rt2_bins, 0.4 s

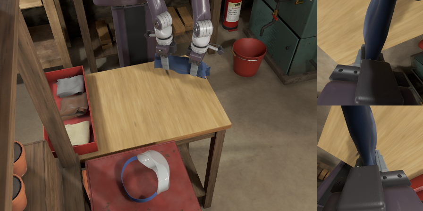R 454 55 912, 6 8 -100, 81 -59 0, 32. L 528 159 914, -5 -8 -100, -82 58 0, 28. Base. Camera 1555 -219 1874, -66 14 -74, 23 97 -3

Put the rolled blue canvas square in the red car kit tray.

0 127 142 127 129 127 116 195 132 138 128 126 128 117 201 128 128 128
